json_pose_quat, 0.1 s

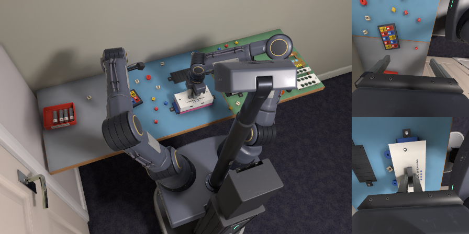R 380 -63 78, 0 0 -100, -100 -1 0, 13. L 371 266 230, 0 0 -100, -100 0 0, 110. Base. Camera -326 335 1202, 47 -21 -86, -35 -94 4
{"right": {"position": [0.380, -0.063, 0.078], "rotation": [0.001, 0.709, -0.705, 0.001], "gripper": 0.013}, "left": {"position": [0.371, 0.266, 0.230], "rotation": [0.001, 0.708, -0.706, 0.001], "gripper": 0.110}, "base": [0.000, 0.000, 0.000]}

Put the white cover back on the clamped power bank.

{"right": {"position": [0.380, -0.063, 0.072], "rotation": [0.000, 0.709, -0.706, 0.001], "gripper": 0.000}}
